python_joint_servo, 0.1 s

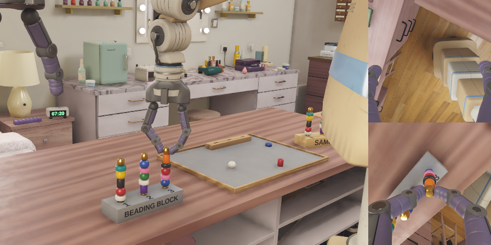R joints 96 8 -113 74 -70 11 -34, 440 -144 123, 0 0 -100, -98 -20 0, 8, tips 0 -13 145, 0 12 146. L joints 124 23 -122 78 -80 34 -131, 454 282 307, 0 0 -100, 0 -100 0, 126, tips 0 75 146, 0 -74 147. Torso joints 630. Base. Camera 95 687 410, 34 -91 -25, -93 -36 4
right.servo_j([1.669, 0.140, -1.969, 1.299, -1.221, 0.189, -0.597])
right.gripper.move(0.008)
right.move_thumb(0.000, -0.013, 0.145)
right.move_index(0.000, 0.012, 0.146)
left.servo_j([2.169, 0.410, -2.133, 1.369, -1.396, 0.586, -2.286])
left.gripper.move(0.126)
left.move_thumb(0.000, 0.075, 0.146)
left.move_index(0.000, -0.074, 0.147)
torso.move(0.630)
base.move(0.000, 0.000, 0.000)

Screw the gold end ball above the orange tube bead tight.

right.servo_j([1.658, 0.136, -1.962, 1.285, -1.227, 0.183, -0.162])
right.gripper.move(0.000)
right.move_thumb(0.000, 0.008, 0.134)
right.move_index(0.000, -0.020, 0.127)
left.servo_j([2.165, 0.412, -2.132, 1.372, -1.392, 0.581, -2.283])
torso.move(0.632)
